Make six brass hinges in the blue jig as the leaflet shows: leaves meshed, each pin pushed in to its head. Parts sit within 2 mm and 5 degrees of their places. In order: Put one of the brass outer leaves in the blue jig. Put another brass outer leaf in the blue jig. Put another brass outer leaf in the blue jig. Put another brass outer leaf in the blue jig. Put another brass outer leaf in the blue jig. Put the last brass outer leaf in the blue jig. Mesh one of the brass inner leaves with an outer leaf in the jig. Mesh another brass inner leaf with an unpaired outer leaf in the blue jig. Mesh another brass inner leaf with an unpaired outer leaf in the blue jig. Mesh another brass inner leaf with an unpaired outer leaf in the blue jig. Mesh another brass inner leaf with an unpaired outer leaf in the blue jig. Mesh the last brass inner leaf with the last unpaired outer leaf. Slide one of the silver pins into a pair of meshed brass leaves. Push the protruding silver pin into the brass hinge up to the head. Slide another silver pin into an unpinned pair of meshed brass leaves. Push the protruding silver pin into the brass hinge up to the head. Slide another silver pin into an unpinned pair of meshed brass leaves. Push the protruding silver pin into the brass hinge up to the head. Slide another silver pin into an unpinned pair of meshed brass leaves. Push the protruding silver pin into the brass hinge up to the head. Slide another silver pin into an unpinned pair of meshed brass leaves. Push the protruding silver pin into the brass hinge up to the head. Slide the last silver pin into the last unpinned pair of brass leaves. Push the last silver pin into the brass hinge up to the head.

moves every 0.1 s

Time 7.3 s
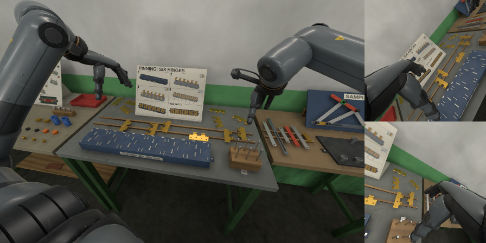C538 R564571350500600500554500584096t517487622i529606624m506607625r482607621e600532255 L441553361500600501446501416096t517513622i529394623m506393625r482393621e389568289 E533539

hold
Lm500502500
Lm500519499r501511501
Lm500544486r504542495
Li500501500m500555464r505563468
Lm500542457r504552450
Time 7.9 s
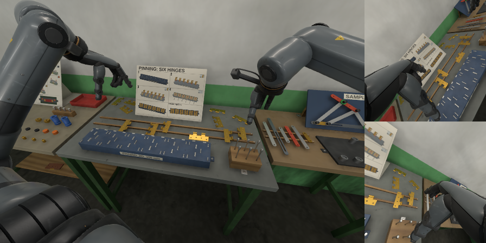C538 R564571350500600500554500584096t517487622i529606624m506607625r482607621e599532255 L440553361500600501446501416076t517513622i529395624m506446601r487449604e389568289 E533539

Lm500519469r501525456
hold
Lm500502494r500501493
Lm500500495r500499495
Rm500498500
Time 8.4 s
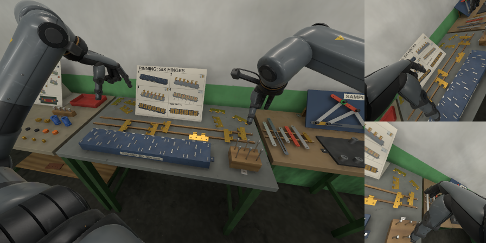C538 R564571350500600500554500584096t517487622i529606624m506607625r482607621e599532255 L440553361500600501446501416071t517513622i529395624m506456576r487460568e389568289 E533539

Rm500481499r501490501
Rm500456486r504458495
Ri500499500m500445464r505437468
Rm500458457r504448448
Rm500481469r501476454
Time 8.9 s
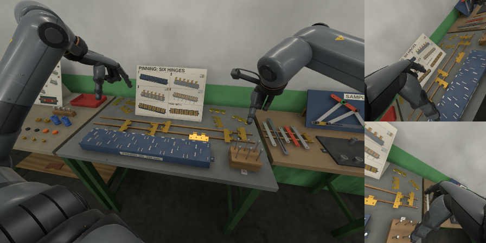C538 R564571350500600500554500584072t517487622i529605624m506546586r487541581e600532255 L440553361500600501446501416071t517513622i529395624m506456575r487460567e389568289 E533539

Rr500496476
Rm500498493r500500492
Ri500499501m500500495 Li500501501
R503500497t500506502i499489502 L501502501500501500500t500494502i499511502
R507500493500502501500t500511502i498483500 L502506504500503500500t500489502i498517500
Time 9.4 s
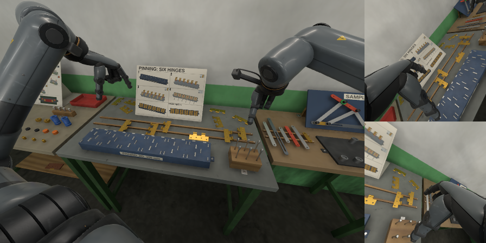C538 R564571350500600500554500584068t517488622i529602625m506544575r487540567e600532255 L441554361500600501446501416069t517512622i529398625m506456575r487460567e389568289 E533539

R515500486500504503500t500512502i499486499 L503512509500507500500t500488502i499514499
R524500477499506504500t500511499i499490492 L505520515499511499500t500489499i499510492
R533500469499508505500t500509494i499490486 L508527520499515499500t500491494i499510486
R539500464500510506500t500510490i499490486 L509531523499518499500t500490490i499510486
R542500461500510507500t500512485i499492491 L509533524500519499500t500488485i499510491
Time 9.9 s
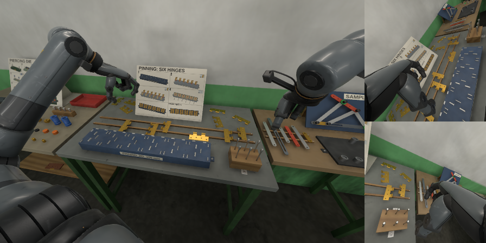C538 R580571335491600501566505575035t517509617i527577610m506544575r487540567e611533241 L444567371501600498426500433035t517491617i527423610m506456575r487460567e390569291 E533539

R542500461499510507500t500511488i500497497 L510534525500519499500t500489488i499510497
R542500461499510507500t500502499i500498499 L509535525499518499500t500490493i499511500
R542500461500511507500t500508500i499490497m500500498r500501498 L509535526499519499500t500490498i499511500e508490517
R542501460500511506500t500502498i500499500m500499500r500501500 L509536526500519499500t500488500i500505500
R542500460500510506500t501505497i500496499m500500499r500500499 L509537525500519499500i500504500
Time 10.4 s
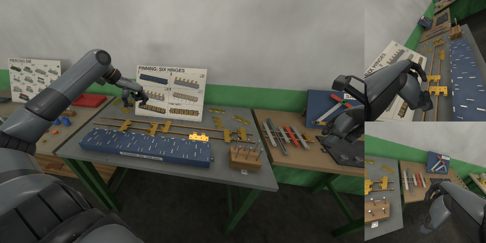C538 R599571316481598504577512563021t517519610i526569607m506544574r487541566e620535215 L449584383501600496408499460013t517476608i525436609m506456575r487460567e394565300 E533539

R542500460501510507500t501511495i499491497m500500497r500500497 L510539525499519499500t500493500
R541500461501510507500t500499499i500503501m500500501r500500501 L509541526499519499500t500504499i499504499
R541501461501511506500 L509541525500517500500t501497497i499510495m500500497r500500498
R541500461502511506500 L509538522500516500500t500499500i500499500m500501500r500500501
R541500460502510506500 L507529516500512500500i500497502m500500501r500500501
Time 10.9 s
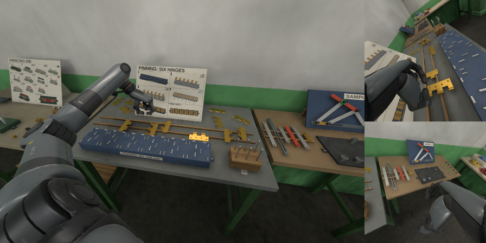C538 R623571292470595513586521546023t517519607i526574609m506544575r487541567e618534188 L454607397500600493400500494004t518470607i525442607m506456574r487460566e409570316 E533539

R541500460502510506500 L505519510500508500500t499501501i500497502r500500501
R538500462502510506500 L502509504t500499500i500498501
R534500466503509505500 L500503501t500499500i500499500
R526500475502506504500 L499500500501500500500
R517500484501504503500
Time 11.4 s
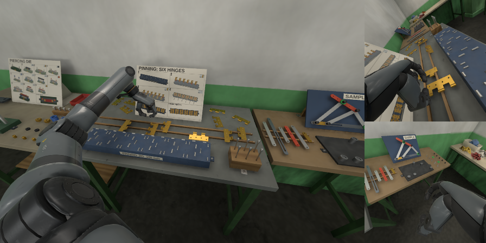C538 R640571276465591522590527534024t517519607i526574609m506544575r487541567e610529172 L455610399500600494400500499005t517469608i525438609m506456575r487460567e414572320 E533539

R509500492 L500500501
R504500497500501500500
hold
hold
R499500500 L500501499
L500507496
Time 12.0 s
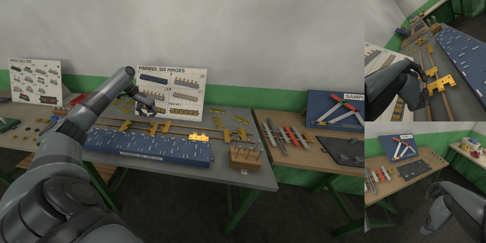C538 R642571274464591523591527533024t517519607i526574609m506544575r487541567e609529170 L455611399500600494400500499005t517469608i525438609m506456575r487460567e414572320 E533539

L500514493
L500522490499501501500
L500527488
L500525490
L500520495
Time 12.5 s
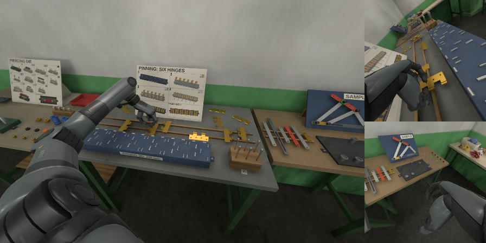C538 R642571274465591523591527533024t517519607i526574609m506544575r487541567e609529170 L454621395499600493400499500005t517469608i525438609m506456575r487460567e411577316 E533539

L500515498
L500512500
L500508500
L500504500
hold
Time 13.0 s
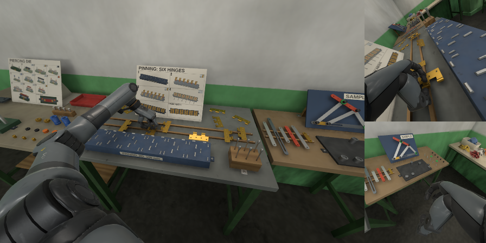C538 R642571274465591523591527533024t517519607i526574609m506544575r487541567e609529170 L454627394499600493400499500005t517469608i525438609m506456575r487460567e411579315 E533539

hold
hold
Lt500495500i500505500
hold
Li500505500
Lt500497500i500505500
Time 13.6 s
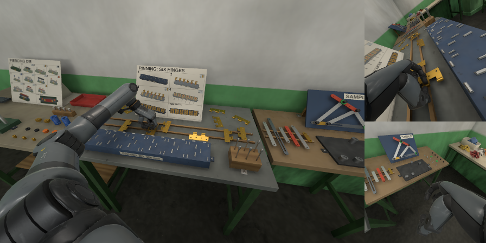C538 R642571274465591523591527533024t517519607i526574609m506544575r487541567e609529170 L454627394499600493400499500000t517465608i525443609m506456575r487460567e411579315 E533539

Li500505500
Lt500497500i500505500
Lt501495497i500506496m500500498r500500499
Lt502488493i499511491m500500497r500500497
Lt504483489i499516487
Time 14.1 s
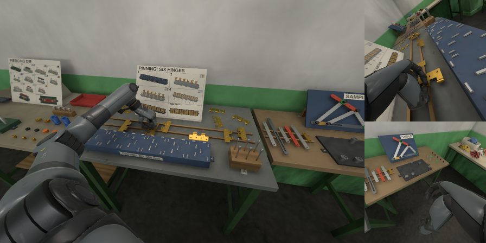C538 R642571274465591523591527533024t517519607i526574609m506544575r487541567e609529170 L454627394499600493400499500000t517464608i525446609m506456573r487460566e411579315 E533539

Lm500500497r500500497
Lt504481489i499518487m500500497r500500497
Lm500500497r500500497
Lm500500497r500500497
hold
Lm500500497r500500497
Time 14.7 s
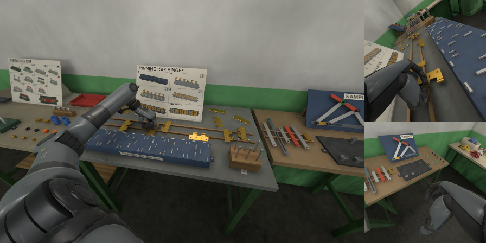C538 R642571274465591523591527533024t517519607i526574609m506544575r487541567e609529170 L454627394499600493400499500000t517463608i525446609m506456568r487460560e411579315 E533539

L500499500
L500496500m500500497r500499498
L500491500
L500484500
L499479499500499500500t504482489m500499498r500499499
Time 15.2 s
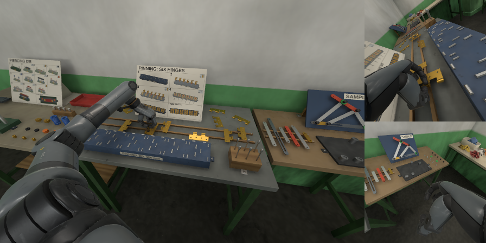C538 R642571274465591523591527533024t517519607i526574609m506544575r487541567e609529170 L454624394499600493400499500000t517463608i525446610m506456565r487459558e411578315 E533539

L498477499500497500500
L496479498500494499500e489488494
L493482497500490499500
L490486496500486500500
L488489495500482499500
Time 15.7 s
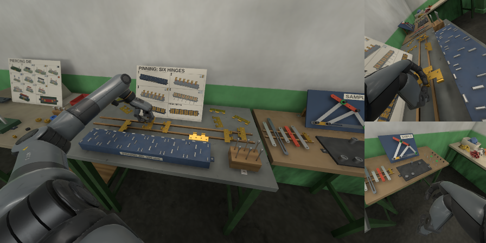C538 R642571274464591523591527533024t517519607i526574609m506544575r487541567e609529170 L452614393500600493401499486000t517463608i525446610m506455563r487458557e404572311 E533539

L487491495500481499500
L486492494500481499500
L486492494500481500500
L487493494500480500500
L487493494500480499500
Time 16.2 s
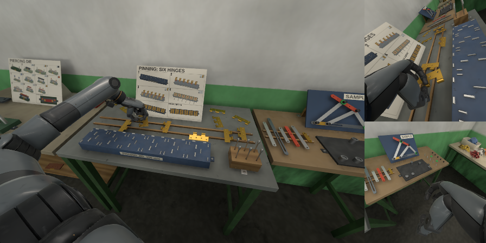C538 R642571274464591523591527533024t517519607i526574609m506544575r487541567e609529170 L445610390504600494411501455000t517463608i525446610m506455563r487458557e394568299 E533539

L487494494500481499500
L487494494500481500500
L487495494500481500500
L487496494500481500500
L487496494500481500500
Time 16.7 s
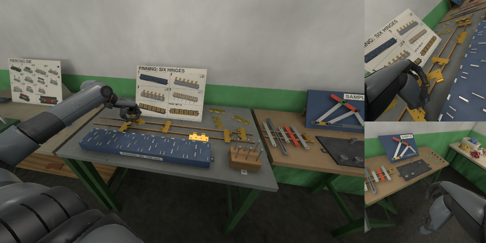C538 R642571274464591523591527533024t517519607i526574609m506544575r487541567e609529170 L438607387507600496435502424000t517463608i525446610m506455563r487458557e388568288 E533539

L487496494501481500500
L487497494501480500500
L487498494500480500500
L488498494500481500500
L488498495501481500500
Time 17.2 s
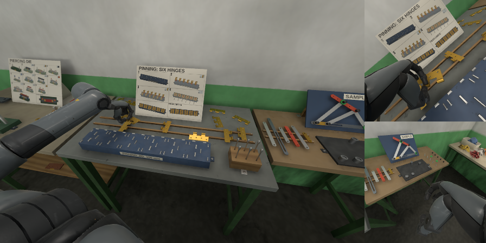C538 R642571274465591523591527533024t517519607i526574609m506544575r487541567e609529170 L432605384508600500464503407000t517463608i525446610m506455563r487458557e385570278 E533539

L487500494501481500500
L487500494500481500500
L487500494500480500500e498501490
L488500494501480500500e498500491
L488500494501481500500
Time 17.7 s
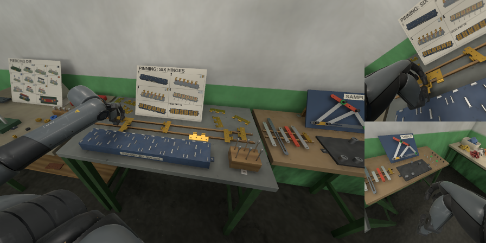C538 R642571274465591523591527533024t517519607i526574609m506544575r487541567e609529170 L424605381508600505503504400000t517463608i525446610m506455563r487458557e384572272 E533539

L488500494500481500500
L487500494500481501500
L488501494500481501500
L488501494501481501500
L488501494501481500500
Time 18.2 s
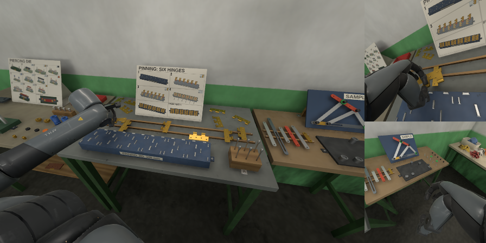C538 R642571274465591523591527533024t517519607i526574609m506544575r487541567e609529170 L417605378506599508538506408000t517463608i525446610m506455563r487458557e384574270 E533539

L488502494500480500500
L488502494500480501500
L488502495500481501500e500497504
L488503494500481501500e500497505
L488504494500481501500e501499506
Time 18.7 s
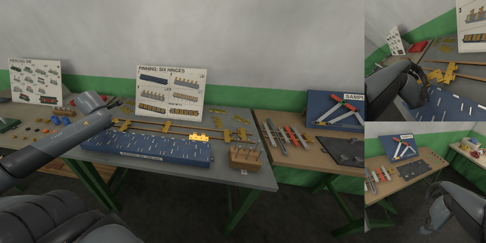C538 R642571274465591523591527533024t517519607i526574609m506544575r487541567e609529170 L411606375503599510566506425000t517463608i525446610m506455563r487458557e384574271 E533539

L488504494500481501500e502501508
L488503495501481501500e502500508
L487505494500480501500e502500509
L488505494500480501500
L488506494500481501500
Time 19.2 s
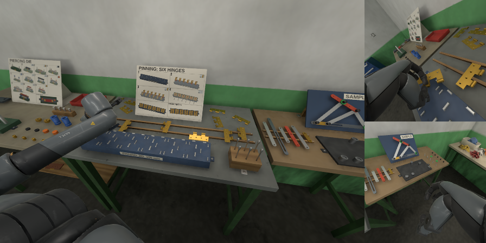C538 R642571274465591523591527533024t517519607i526574609m506544575r487541567e609529170 L404609372497599511590508457000t517463608i525446610m506455563r487458557e385575275 E533539

L488506495500481501500
L488506495500481501500
L488507495500481501500t505482490i499518485r500499499e503502509
L489507495500482501500e502498509
L490506495500483501500e500492508
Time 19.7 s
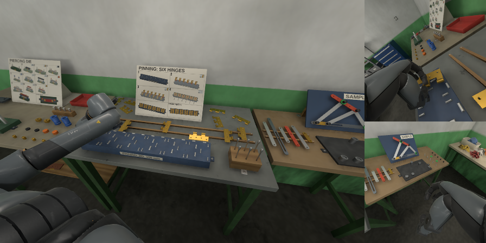C538 R642571274465591523591527533024t517519607i526574609m506544575r487541567e609529170 L397613369492599510599509490000t517463608i525446610m506455563r486457556e387576280 E533539

L492504496500487501500e499489507
L494503497500492500500e499490505
L497501499500495500500e499493503
L499500500
hold
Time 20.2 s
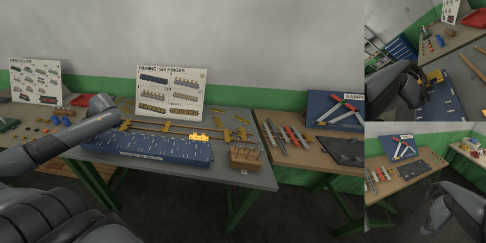C538 R642571274465591523591527533024t517519607i526574609m506544575r487541567e609529170 L394614368490599509599509505000t517463608i525446610m506455563r486457556e387572282 E533539

hold
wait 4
L500502500500501499500e499497499
L500505501500501498500e499495500
L500507502e499493501
L499507502501501499500e499493501
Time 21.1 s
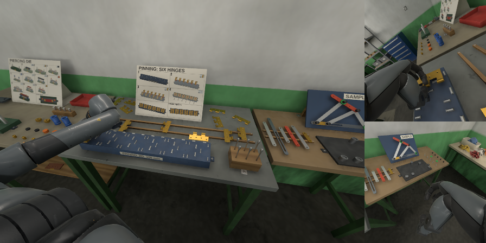C538 R642571274465591523591527533024t517519607i526574609m506544575r487541567e609529170 L394616369492599509600507504000t517463608i525446610m506455563r486457556e386570282 E533539

L499505501e499497499
L500503500500500499500e499499498
hold
hold
hold
L500500500t502491496i499510493
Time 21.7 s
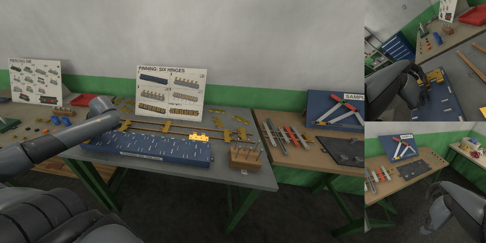C538 R642571274465591523591527533024t517519607i526574609m506544575r487541567e609529170 L394618369494599509600506504000t517463608i525446610m506455563r486457556e386569282 E533539

Lt500499500i500501500
Lt500501500i500499500
Lt500502500i500498500
Lt500503500i500497500
Lt500503500i500497500
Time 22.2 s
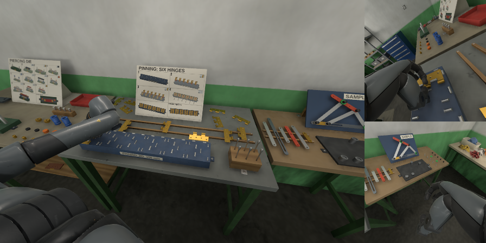C538 R642571274465591523591527533024t517519607i526574609m506544575r487541567e609529170 L394618369494599509600506504000t516465608i525443610m506455563r486457556e386569282 E533539

Lt501506500i501493500m500501505r500502504
Lt501504500i501495499m500502507r500503506
Lm500501508r500502508
Lm500500506
Lm500500505r500500504
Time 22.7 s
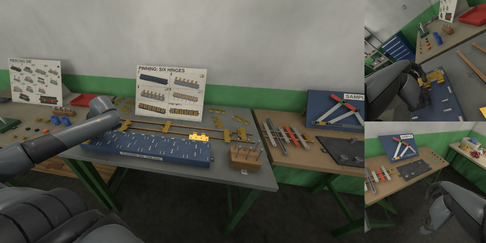C538 R642571274465591523591527533024t517519607i526574609m506544575r487541567e609529170 L394618369493599509600506504006t517470608i525438609m506456572r487460564e386569282 E533539

Lm500500503r500500503
hold
hold
L500497500
L500494500
L500488500500502500500
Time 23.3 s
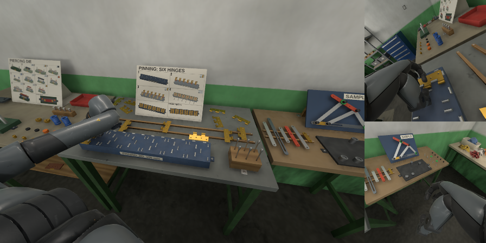C538 R642571274465591523591527533024t517519607i526574609m506544575r487541567e609529170 L394617369494599509600506504006t517470608i525438609m506456574r487460567e386569282 E533539

L500482500500504500500
L500475500500508500500
L500472500500512500500
L499470500500515500500
L499470499500517500500e495495485
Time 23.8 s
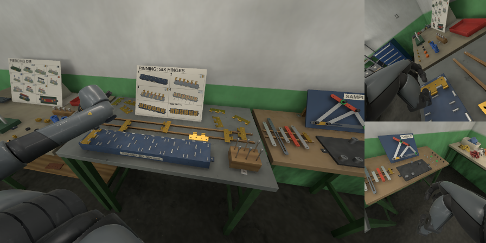C538 R642571274465591523591527533024t517519607i526574609m506544575r487541567e609529170 L394604369495599510599506486006t517470608i525438609m506456574r487460567e384568278 E533539

L500471500500518500500
L500472500500518500500
L500473500500518500500
L500474500500518500500
L499475500500518500500
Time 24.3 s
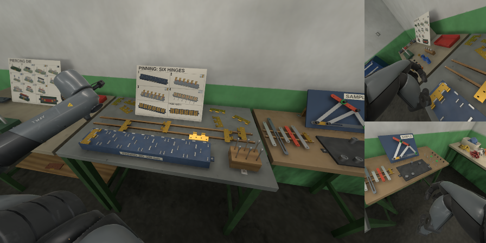C538 R642571274465591523591527533024t517519607i526574609m506544575r487541567e609529170 L394588369499599511589506454006t517470608i525438609m506456574r487460567e383568271 E533539

L499477500500518500500e499502491
L500478500500518499500e499500492
L500478500500518499500
L500479500501518500500
L499479501501518500500
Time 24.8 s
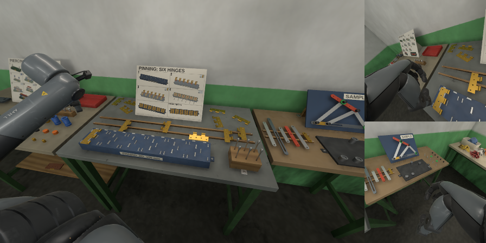C538 R642571274465591523591527533024t517519607i526574609m506544575r487541567e609529170 L394577369502599511568507427006t517470608i525438609m506456574r487460567e382569267 E533539

L500479501500518499500
L500479500500518499500
L500479500500518500500
L500479500500518500500e500496505
L500479500500518500500e500496506
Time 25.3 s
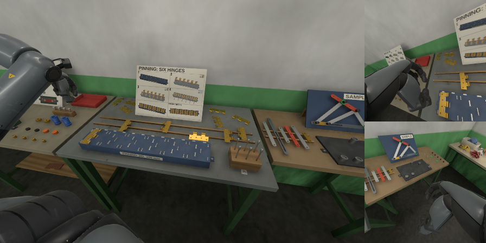C538 R642571274465591523591527533024t517519607i526574609m506544575r487541567e609529170 L394565369506599510540506409006t517470608i525438609m506456574r487460567e383570268 E533539

L500479500500517500500e500495507
L499481501500516499500e500494507
L499484501500514499500e500494507
L500488500500510500500e501498507
L500493500500506500500e501500505
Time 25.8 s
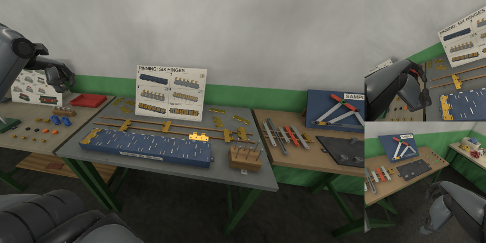C538 R642571274465591523591527533024t517519607i526574609m506544575r487541567e609529170 L394556369509599508516506401006t517470608i525438609m506456574r487460567e383567272 E533539

L500497500e500499501
L500499500
hold
hold
hold
R500497500e500497500 L500497500e500497500
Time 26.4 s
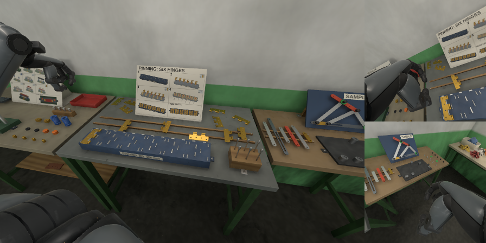C538 R642571274465591523591527533024t517519607i526574609m506544575r487541567e609529170 L394555369509599507512506401006t517470608i525438609m506456574r487460567e383566272 E533539

R500491500e500491500 L500491500e500492500
R500485500e500484500 L500485500e500485500
R500480500e500480500 L500480500e500480500
R500476500e500479500 L500475499e500477501
R500474500e500479500 L500474499e500477502
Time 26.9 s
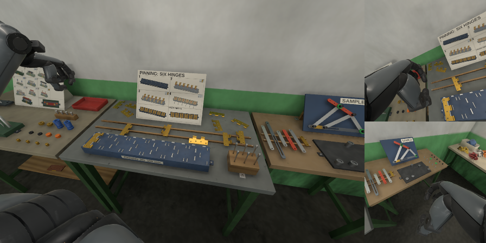C538 R642570274465591523591527533024t517519607i526574609m506544575r487541567e609529170 L394554369509599507512506401006t517470608i525438609m506456574r487460567e383566273 E533539

R500477499e500479500 L500477500e500479501
R500479500e500479500 L500479500e500479500
R500479500e500479500 L500479500e500479499
R500479500e500479500 L500479500e500479500
R500479499e500479500 L500479500e500479500
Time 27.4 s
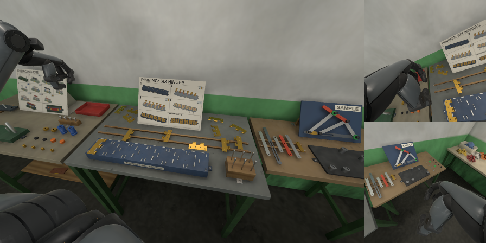C538 R642569274465591523591527533024t517519607i526574609m506544575r487541567e609529170 L394554369509599507513506401006t517470608i525438609m506456574r487460567e383566273 E533539

R500479500e500479500 L500479500e500479500
R500478500e500479500 L500479500e500479500
R500480500e500479500 L500480500e500480500
R500479500e500479500 L500479500e500480500
R500479500e500479500 L500479500e500479500
